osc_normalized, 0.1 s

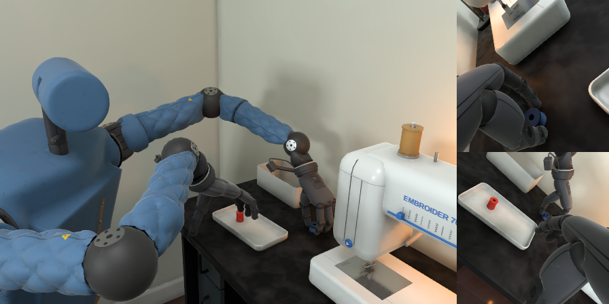R 478 85 123, 0 -1 -100, 64 77 -1, 96, tips 17 -26 116, 30 119 116, 6 120 117, -19 119 113. L 685 288 19, 0 0 -100, -71 71 0, 25, tips 17 -27 124, 26 -69 125, 6 -68 125, -15 -69 121. Camera 684 -707 628, -21 90 -38, 97 23 -1

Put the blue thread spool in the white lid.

[0.000, 0.000, 0.000, 0.000, 0.000, 0.000, -1.00, 0.000, 0.000, 0.000, 0.000, 0.000, 0.000, 0.000, 0.000, 0.000, 0.000, 0.000, 0.000, 0.000, 0.000, 0.000, 0.000, 0.000, 0.000, 0.63, 0.000, -0.011, 0.000, -0.001, 0.010, 0.000, 0.000, 0.011, 0.001, 0.001, 0.010, 0.000]
